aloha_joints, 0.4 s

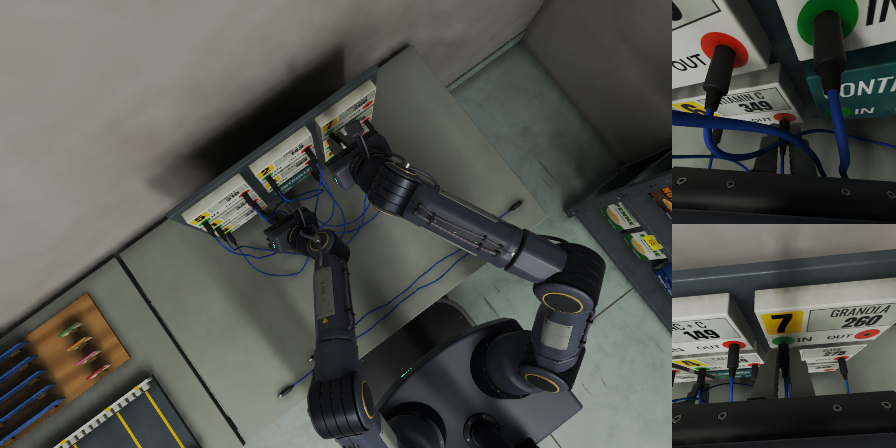R joints -21 34 5 63 -44 53 33, 672 -99 275, 70 0 -72, 0 -100 0, 11. L joints -26 48 -6 82 -80 43 64, 673 103 75, 71 28 -65, 0 -91 -41, 11. Torso joints 445. Base. Camera 436 59 1260, 11 -6 -99, -60 -80 -2
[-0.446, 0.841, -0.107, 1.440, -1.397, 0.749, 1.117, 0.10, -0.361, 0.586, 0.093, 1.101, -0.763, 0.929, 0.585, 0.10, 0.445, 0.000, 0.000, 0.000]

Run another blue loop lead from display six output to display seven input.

[-0.427, 0.874, -0.101, 1.378, -1.384, 0.743, 1.081, 0.00, -0.349, 0.625, 0.094, 1.048, -0.759, 0.919, 0.566, 0.00, 0.445, 0.000, 0.000, 0.000]
